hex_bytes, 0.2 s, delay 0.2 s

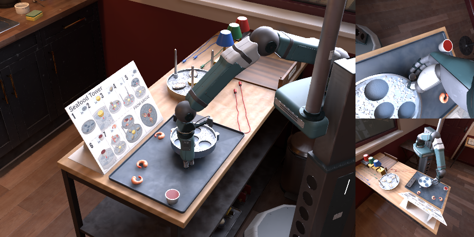R 41 1104 1245, 7 80 60, -10 60 -79, 29, tips 16 27 124, 25 69 125, 6 73 125. Base. Camera 2016, 0 60 80, 100 1 0

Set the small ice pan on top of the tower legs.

7E96567A97F87C67D5DA4800800800800800800800800800800800800
